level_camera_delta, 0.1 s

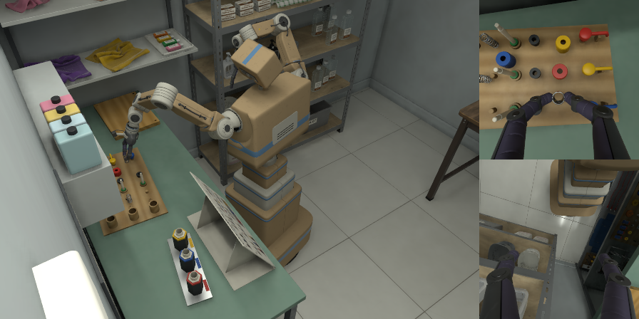R 0 1162 1891, 0 100 0, -68 0 -73, 126, tips 0 -74 146, 0 74 147. L -558 1290 1424, -35 93 -16, -43 -1 90, 15, tips 0 15 146, 0 -17 146. Base. Camera 1400, 0 68 73, 100 1 0

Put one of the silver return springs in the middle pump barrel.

R500500500500500500500i500500500 L521495449500481498485t500488495i500516493 B500500500
